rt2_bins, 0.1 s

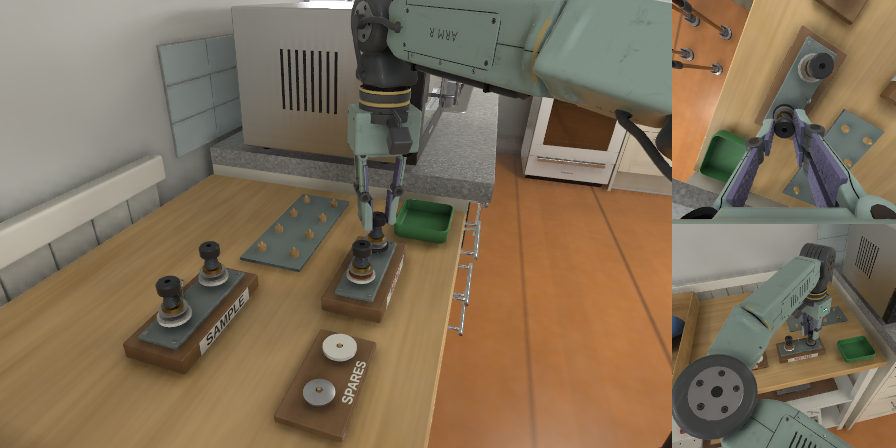R 699 0 92, 0 0 -100, 91 41 0, 24. Camera 620 544 369, 22 -85 -48, -97 -26 1

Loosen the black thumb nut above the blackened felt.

0 128 128 129 128 128 87 173
